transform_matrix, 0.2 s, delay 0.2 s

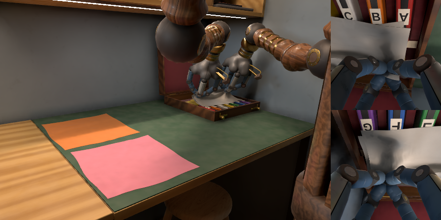R 719 -361 82, 45 4 -89, 51 81 30, 8, tips 0 -15 175, 13 -1 174, 0 13 174, -12 1 173. L 688 -183 81, 46 -10 -88, -69 59 -42, 9, tips 0 16 176, 12 2 175, 0 -13 175, -12 -1 175. Base. Camera -223 471 324, 85 -46 -28, -47 -88 3
right matrix: -0.733 0.510 0.450 0.719 0.589 0.807 0.044 -0.361 -0.341 0.298 -0.892 0.082; gripper: 0.008; thumb: 0.000 -0.015 0.175; index: 0.013 -0.001 0.174; middle: 0.000 0.013 0.174; ring: -0.012 0.001 0.173
left matrix: -0.560 -0.690 0.459 0.688 -0.803 0.588 -0.095 -0.183 -0.204 -0.422 -0.883 0.081; gripper: 0.009; thumb: 0.000 0.016 0.176; index: 0.012 0.002 0.175; middle: 0.000 -0.013 0.175; ring: -0.012 -0.001 0.175
base: 0.000 0.000 0.000

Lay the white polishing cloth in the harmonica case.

right matrix: -0.737 0.513 0.439 0.748 0.587 0.809 0.041 -0.356 -0.334 0.288 -0.897 0.073; gripper: 0.000; thumb: 0.000 -0.012 0.174; index: 0.010 0.000 0.172; middle: 0.000 0.009 0.172; ring: -0.011 0.000 0.173
left matrix: -0.563 -0.696 0.447 0.718 -0.804 0.587 -0.098 -0.178 -0.194 -0.414 -0.889 0.071; gripper: 0.000; thumb: 0.000 0.012 0.174; index: 0.007 0.000 0.172; middle: 0.000 -0.007 0.172; ring: -0.007 0.000 0.172
